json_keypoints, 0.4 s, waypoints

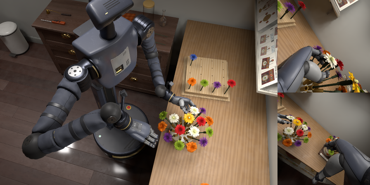R 442 -221 1240, 0 -1 -100, 87 49 0, 96, tips 15 -12 123, 21 106 124, 4 106 125, -13 107 122, -28 104 102. L 515 133 1004, 88 -48 -2, -46 -86 24, 24, tips 15 -27 124, 24 -66 125, 7 -67 125, -10 -41 63, -22 -40 58. Base. Camera 650 -461 2076, -36 40 -84, 75 66 -1
{"right": {"points": [442.1, -219.9, 1360.0, 391.8, -249.3, 1240.2, 492.6, -191.9, 1239.9], "thumb": [15.0, -12.1, 123.1], "index": [21.1, 105.7, 124.2], "middle": [4.0, 106.3, 125.3], "ring": [-12.5, 106.7, 121.6], "little": [-28.1, 104.4, 102.2]}, "left": {"points": [409.2, 190.0, 1006.1, 504.6, 114.0, 1009.3, 524.9, 151.9, 998.7], "thumb": [14.6, -27.3, 123.8], "index": [23.7, -66.3, 125.0], "middle": [6.8, -66.9, 125.2], "ring": [-9.7, -41.0, 63.5], "little": [-21.6, -39.9, 57.5]}, "base": [0.0, 0.0, 0.000]}

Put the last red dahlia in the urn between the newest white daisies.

{"right": {"points": [441.9, -219.6, 1360.2, 391.5, -249.0, 1240.3, 492.4, -191.7, 1240.0], "thumb": [14.9, -12.0, 123.1]}, "left": {"points": [366.5, 215.5, 1001.7, 460.3, 137.0, 1001.5, 482.1, 177.2, 990.8], "thumb": [14.7, -25.3, 123.9], "index": [23.7, -68.5, 125.3], "middle": [6.8, -67.7, 125.2], "ring": [-9.7, -40.8, 66.3], "little": [-21.2, -39.5, 58.5]}, "base": [0.0, 0.1, 0.000]}
